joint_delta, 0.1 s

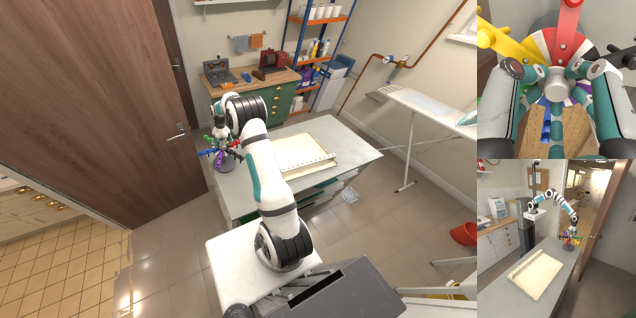R joints 2 49 77 0 55 -138, 704 -25 204, -1 0 -100, -71 70 0, 42, tips 0 -29 146, 28 -9 146, 17 23 147, -17 24 146, -28 -9 147. Torso joints 842. Base. Camera 14 157 933, 58 -25 -78, -39 -92 0

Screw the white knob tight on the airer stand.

R501499501501499302491t500504500i496501500m497496500r503496500l505502500 B500500500
